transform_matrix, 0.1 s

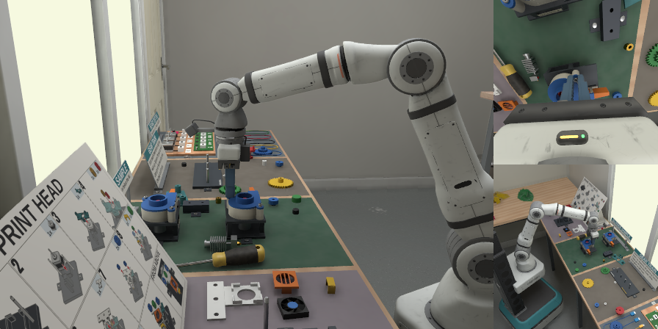R 446 -372 888, 0 -1 -100, -46 -89 1, 8. Camera 813 446 1244, -43 -85 -31, -90 44 1
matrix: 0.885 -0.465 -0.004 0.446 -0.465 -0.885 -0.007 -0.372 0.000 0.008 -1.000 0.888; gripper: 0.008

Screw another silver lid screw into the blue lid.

matrix: 0.997 -0.073 -0.001 0.446 -0.073 -0.997 -0.008 -0.372 0.000 0.008 -1.000 0.889; gripper: 0.023
